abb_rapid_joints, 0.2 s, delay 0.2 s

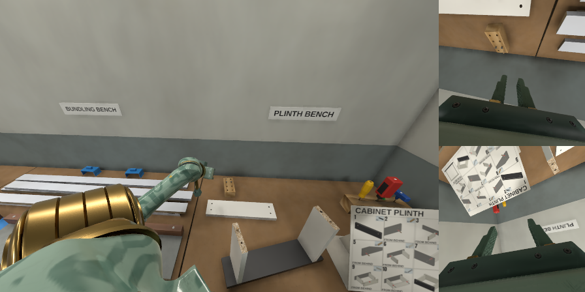R joints 51 30 -31 116 70 -100 55, 555 -140 430, 75 35 -57, -42 91 1, 66. L joints -13 37 22 120 41 -83 58, 409 519 228, 65 37 -67, -51 86 -3, 22. Torso joints 464. Base. Head 49 31. Camera 89 68 705, 57 65 -51, 75 -66 0
T_ROB_R: MoveAbsJ [51.2,29.7,-30.7,116.2,69.9,-99.9,54.6], vmax, fine, tool0;
T_ROB_R: g_MoveTo 65.7;
T_ROB_L: MoveAbsJ [-12.8,36.8,21.5,120.3,41.5,-82.7,57.9], vmax, fine, tool0;
T_ROB_L: g_MoveTo 22.2;
Set_torso [463.7];
Set_base [0.0,0.0,0.0];
Set_head [48.8,30.7];

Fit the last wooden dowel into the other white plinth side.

T_ROB_L: MoveAbsJ [2.5,33.6,9.9,101.3,29.0,-73.3,57.7], vmax, fine, tool0;
